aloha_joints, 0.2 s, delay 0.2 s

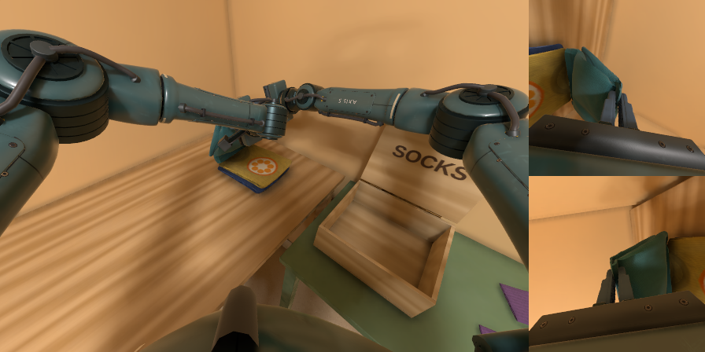R joints 97 22 -109 60 -57 12 67, 745 -50 207, 72 59 -36, -25 -26 -93, 7. L joints 109 -5 -122 72 53 -87 29, 646 41 207, 80 48 -36, 25 27 93, 7. Torso joints 306. Base. Head -6 41. Camera 113 -8 461, 75 -7 -66, -10 -100 0
[1.907, -0.087, -2.135, 1.253, 0.922, -1.512, 0.515, 0.07, 1.701, 0.387, -1.903, 1.047, -0.990, 0.203, 1.178, 0.07, 0.306, 0.000, 0.000, 0.000, -0.100, 0.721]

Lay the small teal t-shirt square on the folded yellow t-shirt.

[1.896, -0.115, -2.109, 1.272, 0.940, -1.551, 0.540, 0.06, 1.758, 0.452, -1.998, 1.163, -1.004, 0.165, 1.239, 0.06, 0.306, 0.000, 0.000, 0.000, -0.100, 0.722]
